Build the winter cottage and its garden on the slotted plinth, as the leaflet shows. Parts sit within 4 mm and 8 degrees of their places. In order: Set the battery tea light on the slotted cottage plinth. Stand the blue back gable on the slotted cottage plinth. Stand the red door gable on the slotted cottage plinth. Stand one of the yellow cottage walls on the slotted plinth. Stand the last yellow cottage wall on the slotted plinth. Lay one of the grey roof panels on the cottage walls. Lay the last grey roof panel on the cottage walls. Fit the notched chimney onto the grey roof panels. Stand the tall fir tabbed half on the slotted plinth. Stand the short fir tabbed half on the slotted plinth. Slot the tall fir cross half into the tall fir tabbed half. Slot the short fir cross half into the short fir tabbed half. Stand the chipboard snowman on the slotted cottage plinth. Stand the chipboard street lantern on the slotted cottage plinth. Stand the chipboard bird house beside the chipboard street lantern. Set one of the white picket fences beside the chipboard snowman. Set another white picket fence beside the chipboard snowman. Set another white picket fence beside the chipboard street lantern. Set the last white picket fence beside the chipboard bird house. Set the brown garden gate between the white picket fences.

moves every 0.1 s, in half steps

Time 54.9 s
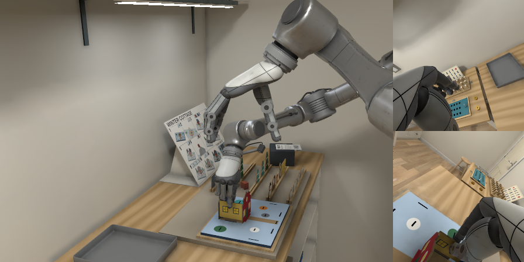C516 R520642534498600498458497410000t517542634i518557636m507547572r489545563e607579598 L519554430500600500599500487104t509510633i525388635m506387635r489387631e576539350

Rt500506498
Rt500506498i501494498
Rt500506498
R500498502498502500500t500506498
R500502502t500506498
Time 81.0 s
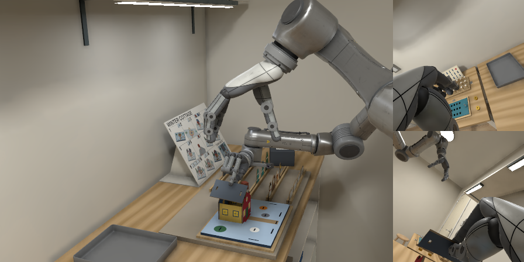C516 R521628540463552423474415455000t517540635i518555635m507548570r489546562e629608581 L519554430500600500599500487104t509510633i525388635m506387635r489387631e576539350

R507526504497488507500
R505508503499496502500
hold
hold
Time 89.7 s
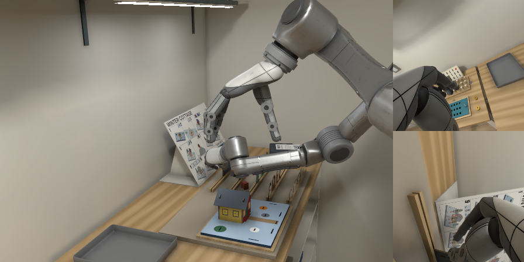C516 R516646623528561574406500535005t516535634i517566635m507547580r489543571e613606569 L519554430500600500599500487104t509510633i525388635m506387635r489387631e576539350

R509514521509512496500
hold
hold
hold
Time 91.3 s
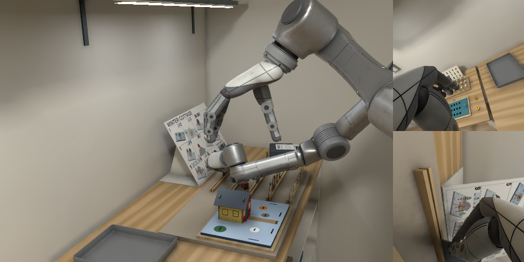C516 R519651630533557575408501540000t517543634i518558635m507547579r489543570e611605570 L519554430500600500599500487104t509510633i525388635m506387635r489387631e576539350

R501478498t501509497r500500497
R504462493501496498500t501509497m500500497r500500497
R511458475504486493500t501509497m500500497r500500497
R518462455505474487500t501509497m500500497r500500497
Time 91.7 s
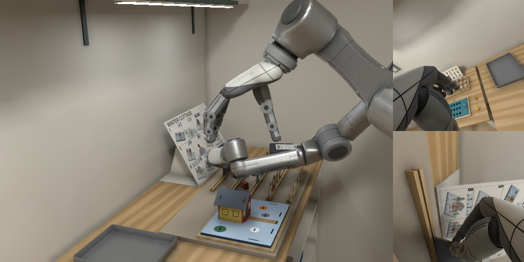C516 R520645628531556577407502536000t517543634i518558635m507547575r489543566e614606571 L519554430500600500599500487104t509510633i525388635m506387635r489387631e576539350

R523470441506468482500t500509498m500500497r500501497
R523476439506468482500
R522478437506468482500t500509497m500500497r500501497
R522480437506468482500t500508497m500500497
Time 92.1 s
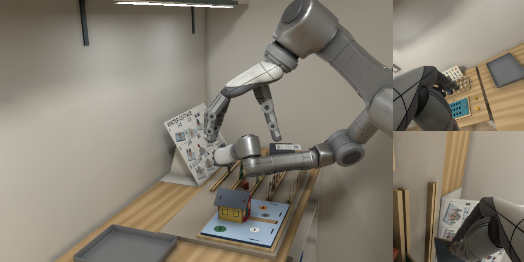C516 R524639615518549585402513513000t517544634i518558635m507547571r489545563e625612572 L519554430500600500599500487104t509510633i525388635m506387635r489387631e576539350

R524482437506468482500
R524482437506468482500t500508497m500501498r500501499
R524482437506468482500t500508497m500501498
R524482437506468482500t500508497r499502499e526502515
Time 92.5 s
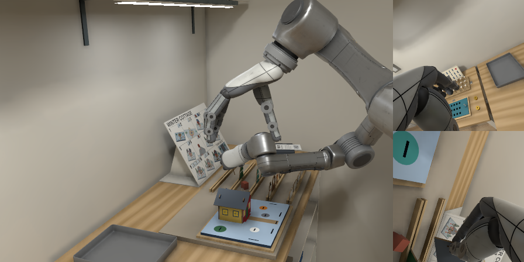C516 R528635602502544590404525490000t517543634i518558635m507548568r489546561e634614574 L519554430500600500599500487104t509510633i525388635m506387635r489387631e576539350

R525484439508468482500t500508497e522498517
R522484437506468482500t500508498
R522484437506468482500t500509498
R523484439506468482500t500509497
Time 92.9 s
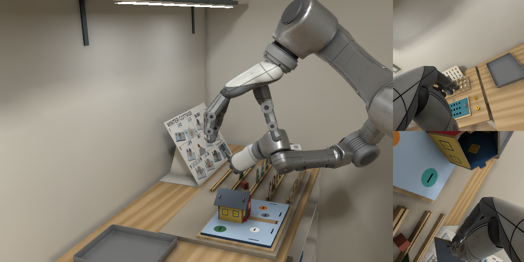C516 R531632590488541591411537472000t517543634i518558635m507549568r488547560e639614577 L519554430500600500599500487104t509510633i525388635m506387635r489387631e576539350

R524484437506468482500t500509497
R525484439506468482500t500508497
R523486439506468482500t500508497
R520488438504468483500t500508497
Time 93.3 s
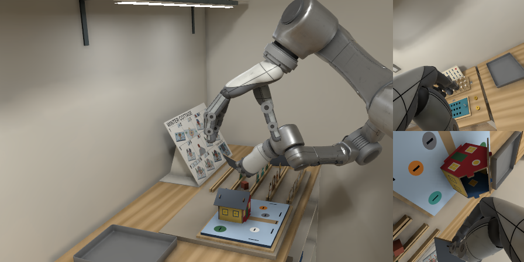C516 R536628575469539587428550452000t517543634i518558635m507549568r488547560e642614580 L519554430500600500599500487104t509510633i525388635m506387635r489387631e576539350

R520490438504468483500t500509497
R520492438506468482500t500509497
R520494438506468482500t500509497
R520498436506468482500t500508497
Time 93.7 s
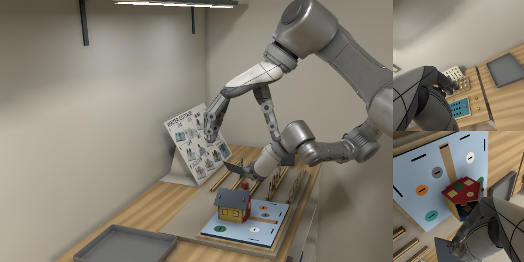C516 R539627561454540580448561440000t517543634i518558635m507549568r488547560e641612582 L519554430500600500599500487104t509510633i525388635m506387635r489387631e576539350

R519504438506466482500t500508497
R513512442506468482500t500508497
R507526451505474485500t500509497
R502532465502480489500t500509498
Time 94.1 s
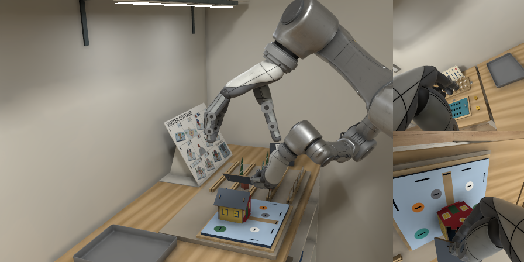C516 R541630548443543570470569434000t517543634i518558635m507549568r488547560e638611582 L519554430500600500599500487104t509510633i525388635m506387635r489387631e576539350

R500522482501488494500t500509498
Rt500509497
Rt500509497
Rt500508497
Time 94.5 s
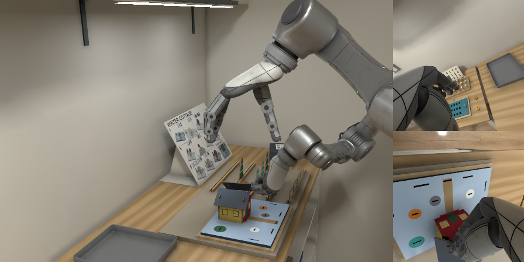C516 R541633546440544567476570433000t517543634i518558635m507549568r488547560e637611582 L519554430500600500599500487104t509510633i525388635m506387635r489387631e576539350

Rt500508497
Rt500508497
R500502500502500501500t500509497
R500506498505498503500t500509497
R497508497508498506500t500509497
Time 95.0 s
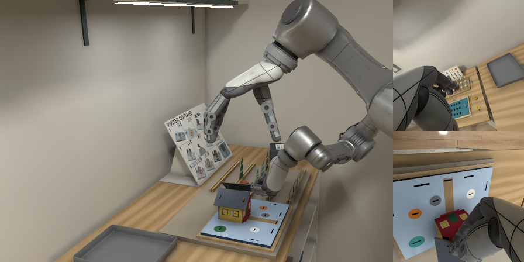C516 R540634545440543567476571434000t517543634i518558635m507549568r488547560e637611582 L519554430500600500599500487104t509510633i525388635m506387635r489387631e576539350

R497508497508500506500t500509497
R500508498507500504500t500509497
Rt500508497
R502500500t500508497
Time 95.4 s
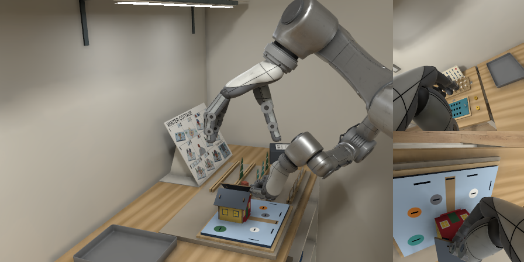C516 R540635545438537569473573437000t517543634i518558635m507549568r488547560e637612581 L519554430500600500599500487104t509510633i525388635m506387635r489387631e576539350

Rt500508497
Rt500509497
Rt500509497
R500502500499500502500t500509497
R500504498t500509497
R501504498t499509497
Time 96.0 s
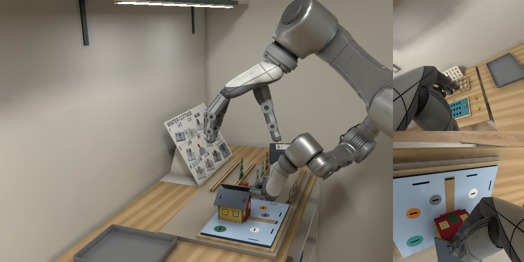C516 R539636545438537569473572436000t517543634i518558635m507549568r488547560e638612581 L519554430500600500599500487104t509510633i525388635m506387635r489387631e576539350

R501502498t499509497
R499504496502498500500t499509498
R500502498504498499500t499509498
R502500500t499509497
